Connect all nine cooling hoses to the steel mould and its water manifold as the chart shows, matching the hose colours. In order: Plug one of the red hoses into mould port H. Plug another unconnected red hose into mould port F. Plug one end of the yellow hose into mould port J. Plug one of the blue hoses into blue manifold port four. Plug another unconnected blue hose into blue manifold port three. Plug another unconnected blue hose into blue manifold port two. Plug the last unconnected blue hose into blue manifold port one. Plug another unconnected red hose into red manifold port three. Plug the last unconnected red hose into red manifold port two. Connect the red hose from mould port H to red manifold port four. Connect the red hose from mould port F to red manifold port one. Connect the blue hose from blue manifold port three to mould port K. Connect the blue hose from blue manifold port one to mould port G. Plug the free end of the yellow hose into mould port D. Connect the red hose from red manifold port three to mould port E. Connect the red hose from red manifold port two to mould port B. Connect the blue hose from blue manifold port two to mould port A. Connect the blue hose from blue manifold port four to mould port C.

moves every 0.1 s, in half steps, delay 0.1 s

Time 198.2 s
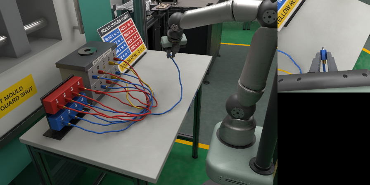C531 R529631544491587549598500518016e604563461

R413482465500464500500
R411484466500464500500
R411488466498462501500
R410490467498462501500
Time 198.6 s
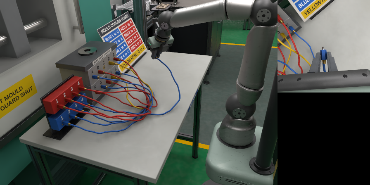C531 R507626535476587544588499548016e599562465

R409492470501464502500
R409498470501464502500
R409502470500462500500
R408504472500462500500
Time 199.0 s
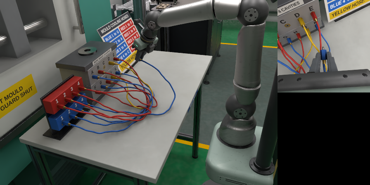C531 R487625528465587535571500571016e588562469

R409508474499464503500
R416516484499466503500
R425524495500470500500
R442528506500482500500
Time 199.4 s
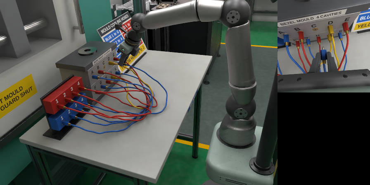C531 R467627523456587524548500588016e575564473

R461526512
R482516509
hold
hold
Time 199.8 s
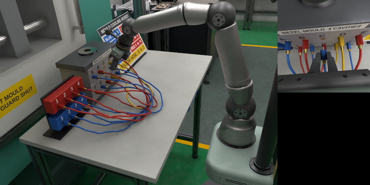C531 R458632525455587520541500591016e566566476

hold
hold
hold
R488500504
R480500509
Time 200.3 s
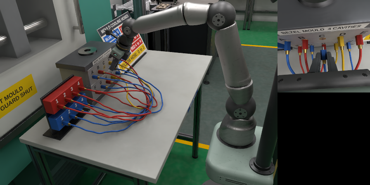C531 R458632525454587521541500591016e566566476

R478502510
R481498508
R485500506
R486500508
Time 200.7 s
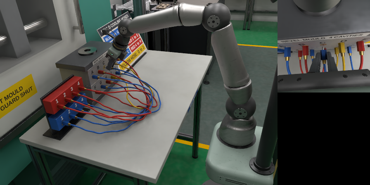C531 R454632526455587521541500591016e562567478

R485498506
R483500507
R481500508
R480500509
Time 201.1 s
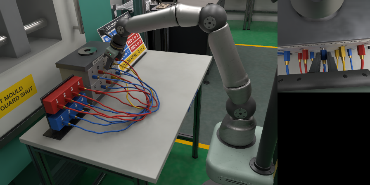C531 R452632527456587520541500591016e559569479

R481500508
R483500507
R487500505
R492500502
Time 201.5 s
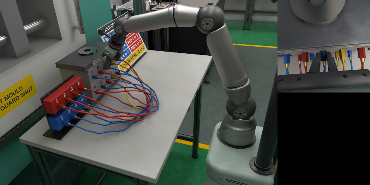C531 R450632528456588520541500591016e557569479

R496500500
R497500499
R501500497
hold
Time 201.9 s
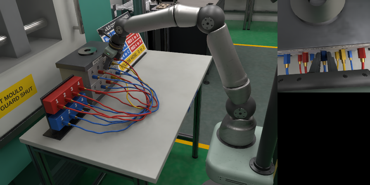C531 R450632528455587521541500591016e558569479

R504500498
hold
hold
R500500500500500500500
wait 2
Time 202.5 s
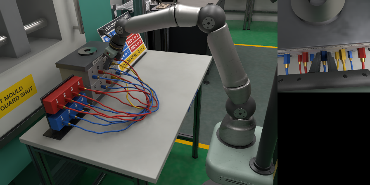C531 R450632528454586521541500591016e559569479

hold
R500500500500500500515
R500500500500500500513
hold
hold
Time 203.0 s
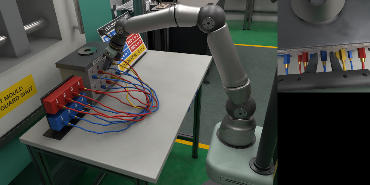C531 R450632528454586521541500591029e558569479

R505492497
R516472491
R533452485499500498509
R549440478498500496500
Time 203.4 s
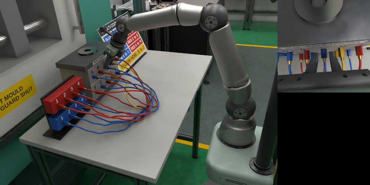C531 R453628527454586521541500591031e560568478

R564436470497500495514
R573438467496500493500
R577444466495500491514
R580444464497500490500
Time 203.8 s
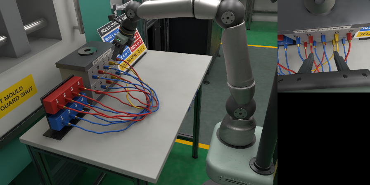C531 R467614520458589519541500591064e573564474

R580444464497500490515
R580446464495500491500
R577448466495500491513
R577446466495500491500
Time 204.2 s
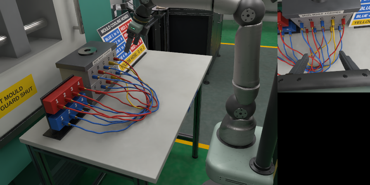C531 R485602512463591517541500591093e587562469

R567452469497500490506
R551464477498500492500
R533478485497500495500
hold
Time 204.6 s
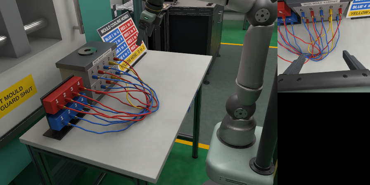C531 R497593507468593515541500591100e597562465

R504498498
hold
hold
R498500501
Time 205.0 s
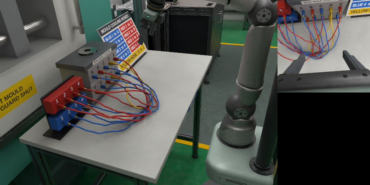C531 R499592506469594514541500591100e598562465

hold
hold
hold
hold
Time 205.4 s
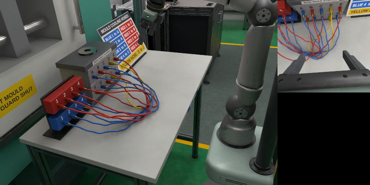C531 R499592506469594514541500591100e598562465

hold
hold
hold
hold
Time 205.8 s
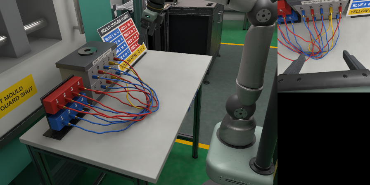C531 R499592506469594514541500591100e598562465

done
